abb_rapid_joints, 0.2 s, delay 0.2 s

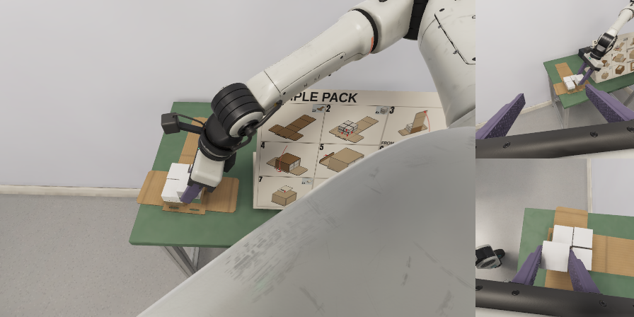R joints 101 49 -120 128 -115 48 40, 414 -115 97, 29 31 -91, 74 -67 0, 50. L joints 4 63 43 133 -65 85 -5, 352 244 390, 49 -70 -52, -79 -61 6, 128. Torso joints 387. Base. Head -36 52. Camera 131 -44 549, 50 -36 -79, -59 -81 0
T_ROB_R: MoveAbsJ [101.4,49.1,-120.2,127.8,-114.5,47.7,39.7], vmax, fine, tool0;
T_ROB_R: g_MoveTo 49.8;
T_ROB_L: MoveAbsJ [4.0,63.4,43.4,133.4,-64.5,84.7,-5.1], vmax, fine, tool0;
T_ROB_L: g_MoveTo 128.0;
Set_torso [387.3];
Set_base [0.0,0.0,0.0];
Set_head [-36.1,52.0];

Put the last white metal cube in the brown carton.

T_ROB_R: MoveAbsJ [100.5,48.9,-120.3,127.5,-115.4,47.5,39.8], vmax, fine, tool0;
T_ROB_R: g_MoveTo 42.8;
T_ROB_L: MoveAbsJ [4.0,63.3,43.4,133.4,-64.5,84.7,-5.1], vmax, fine, tool0;
Set_base [-0.2,0.0,0.0];
